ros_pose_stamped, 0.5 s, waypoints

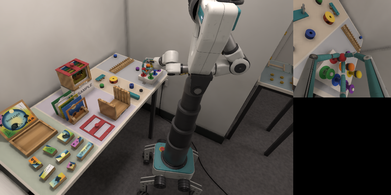R 287 -383 895, 60 -48 -64, -29 -88 38, 21, tips 0 -15 197, 12 9 199, -15 14 198. Base. Camera 180 680 1595, 5 -74 -68, -99 -11 4
pose: {position: {x: 0.2875, y: -0.3829, z: 0.8949}, orientation: {x: 0.903, y: -0.066, z: 0.350, w: 0.239}}
gripper: {position: 0.0213}
thumb: {thumb_x: 0.0000, thumb_y: -0.0154, thumb_z: 0.1971}
index: {index_x: 0.0122, index_y: 0.0088, index_z: 0.1986}
middle: {middle_x: -0.0154, middle_y: 0.0138, middle_z: 0.1983}
base: {forward: 0.0000, left: 0.0000, turn_left: 0.000}

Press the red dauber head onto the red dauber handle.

pose: {position: {x: 0.2857, y: -0.3839, z: 0.8926}, orientation: {x: 0.908, y: -0.068, z: 0.342, w: 0.234}}
gripper: {position: 0.0036}
thumb: {thumb_x: 0.0000, thumb_y: -0.0160, thumb_z: 0.1969}
index: {index_x: 0.0116, index_y: 0.0088, index_z: 0.1985}
middle: {middle_x: -0.0151, middle_y: 0.0134, middle_z: 0.1983}
base: {forward: 0.0001, left: -0.0001, turn_left: 0.000}
